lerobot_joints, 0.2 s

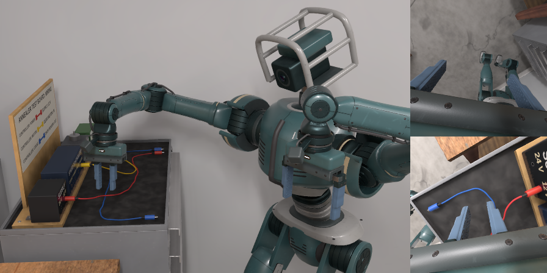R joints 110 58 -100 91 101 -88 -6, 506 -315 98, 11 8 -99, 63 -77 1, 31. L joints 153 57 -122 109 -53 102 -133, 355 278 233, 0 0 -100, 0 -100 0, 110. Torso joints 395. Base. Camera 1070 792 696, -60 -72 -35, -76 65 -1
{"right_j1.pos": 109.6, "right_j2.pos": 57.6, "right_j3.pos": -100.1, "right_j4.pos": 91.5, "right_j5.pos": 100.9, "right_j6.pos": -88.2, "right_j7.pos": -5.7, "right_grip.pos": 28, "left_j1.pos": 152.8, "left_j2.pos": 56.7, "left_j3.pos": -122.5, "left_j4.pos": 109.2, "left_j5.pos": -53.2, "left_j6.pos": 101.6, "left_j7.pos": -133.3, "left_grip.pos": 100, "t1.pos": 394.9, "forward.pos": 0.0, "left.pos": 0.0, "turn_left.pos": 0.0}

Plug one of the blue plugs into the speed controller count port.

{"right_j1.pos": 108.5, "right_j2.pos": 57.7, "right_j3.pos": -98.2, "right_j4.pos": 95.1, "right_j5.pos": 103.3, "right_j6.pos": -88.8, "right_j7.pos": -23.2, "right_grip.pos": 28, "left_j1.pos": 152.9, "left_j2.pos": 56.7, "left_j3.pos": -122.5, "left_j4.pos": 109.1, "left_j5.pos": -53.2, "left_j6.pos": 101.6, "left_j7.pos": -133.3, "left_grip.pos": 100, "t1.pos": 394.5, "forward.pos": 0.1, "left.pos": -0.1, "turn_left.pos": 0.0}
